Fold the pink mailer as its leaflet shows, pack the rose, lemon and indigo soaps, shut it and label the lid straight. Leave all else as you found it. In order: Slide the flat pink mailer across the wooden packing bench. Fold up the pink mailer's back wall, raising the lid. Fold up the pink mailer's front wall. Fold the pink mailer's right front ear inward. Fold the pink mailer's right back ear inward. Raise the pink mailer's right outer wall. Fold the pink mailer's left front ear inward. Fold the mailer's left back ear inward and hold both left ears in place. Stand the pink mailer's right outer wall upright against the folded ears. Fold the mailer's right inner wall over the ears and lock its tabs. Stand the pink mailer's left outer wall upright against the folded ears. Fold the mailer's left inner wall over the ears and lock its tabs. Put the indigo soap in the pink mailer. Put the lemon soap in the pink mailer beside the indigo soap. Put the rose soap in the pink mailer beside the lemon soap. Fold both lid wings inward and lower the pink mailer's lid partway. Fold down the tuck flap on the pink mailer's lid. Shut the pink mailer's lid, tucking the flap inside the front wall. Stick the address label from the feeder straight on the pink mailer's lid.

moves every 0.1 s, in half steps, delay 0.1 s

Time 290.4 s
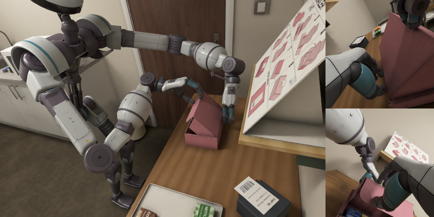C535 R517640464564573474567431472041t521527653i530588654m506588654e406651390 L551668450494600496523505597025t521465653i530420655m506420654e503606569

R518510490495498488500 L497504498
R521518492497500494500
R524516491501500503500i499500500e505494496
R518510492m499500500 Lt502499500
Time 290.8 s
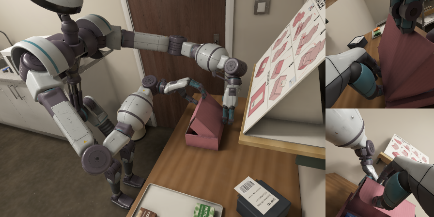C535 R520640462567569474564428474041t521527654i530588654m506588654e404650388 L550668449490599497523505597025t520465653i529420655m506420654e504607567

Rt500501499
hold
Li501500500
Li501500499
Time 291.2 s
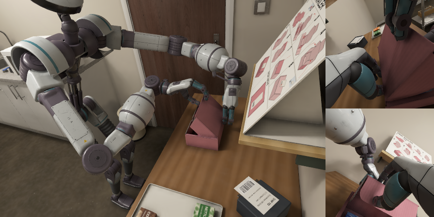C535 R522642461566571474566430474040t521528653i529588654m505588654e405649388 L550669449490599497523505597024t521464653i529420655m506420654e504607567

R504502498502500501500
R507502495506500513500
R514502492512500528500 Lt502499500
R517500491514500536500e534480506
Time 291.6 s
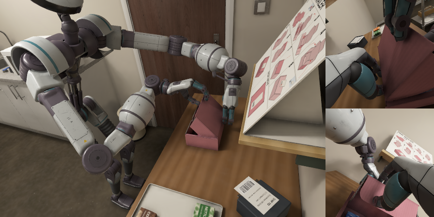C535 R523642461563574476568432472040t521528653i529588654m505588654e406649388 L550669449490599498522505597024t521464653i530420654m506420654e504607567

R518500492514500536500e537476508
R518500492514500536500e538476511
R517502491515500537500e537480512 Lt502500500i500500501
R517502491515500537500e538480515
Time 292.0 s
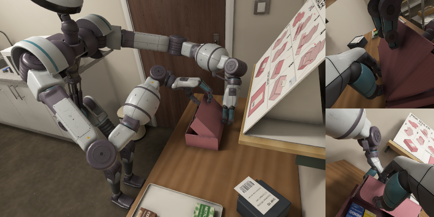C535 R525643460543589483582454467040t521528653i529588654m505588654e413645390 L550669449490599498523505597024t521464653i530420654m506420654e504606567

R518502490515500537500e538480518 Li500501501
R519502491514500536500e538478518 Li500501500
R519504491514500536500t500502500e539478521
R518504490515500537500e538478522
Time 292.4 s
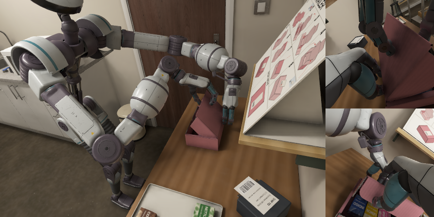C535 R527643458518598493591480463041t522526653i529588654m505588654e420641393 L550669449490599497523505597024t521464653i530420655m506420654e504607567

R515504490513500533500t499503500 Lt503500500
R499514497502500508500
R483526506492500482500t499505499i500499500m501499500
R471534511487500467500t499510498i500496499m501497499
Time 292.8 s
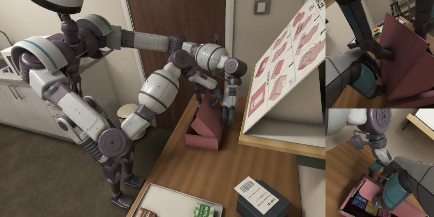C535 R529644458499600501593501463043t522525654i529588654m505589654e426638397 L550669449490599497523505597024t522464653i530420655m506420654e504606566

R471536511485500463500t500514497i500493499m500495499
R473540510485500463500t500514498i500492499e441536477
R476542509485500463500m500494499e442534480 Lt501500500
R478544510486500464500t500507499i500495499m500496499e444534485
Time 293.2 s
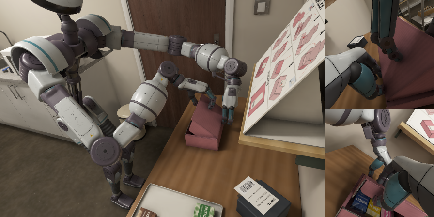C535 R524650459524597491590474464036t522531652i529586654m506588654e415645393 L550669449490599498523505597024t522464653i530420655m506420654e504607567

R481544509487500467500t500502500i500498500m500498500e448532490
R487530506493500480500t499499500i501500500m500499500e465522496
Rt499498500i500501500m500499500 Lt500501500
R502506501500500500500t500499500i500501500m500499500
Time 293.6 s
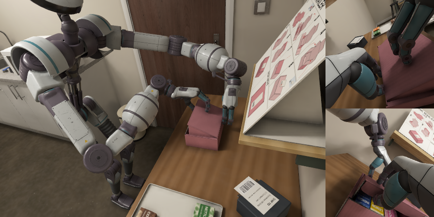C535 R522657460545588482581452467036t522531653i530586654m506588654e406651390 L550669449490599498523505597024t522464653i530420655m506420654e504607567

hold
Rt500501500i500501500
Rt500501500m500499500 Lt499500500
Rt500501500i500501500m500499500
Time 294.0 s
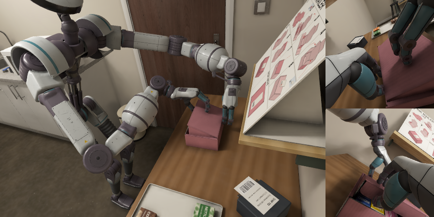C535 R521657460545587482581451467041t522527653i530587654m506588654e405651390 L550669449490599497523505597024t522464653i530420655m506420654e504607567

Li500499500
Rt500504499i500499500
Rt501506499i500498500m500498500
R497504501t500503500i500499500m500499500
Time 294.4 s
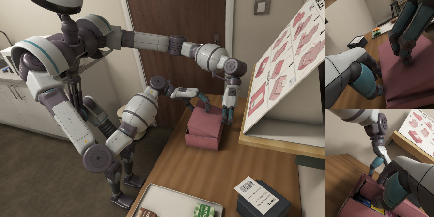C535 R521657460545588482581452467042t522526654i530588654m505589654e405651390 L550669449490599497523505597024t521464653i530420655m506420654e504607567

R483502506502498501500t500500501i500501500m500499500
R470500512502498504500t500499500m500500499
R461498514t500499500m500499499
R464500514502500504500t500500499i500500499m500499499e491504499
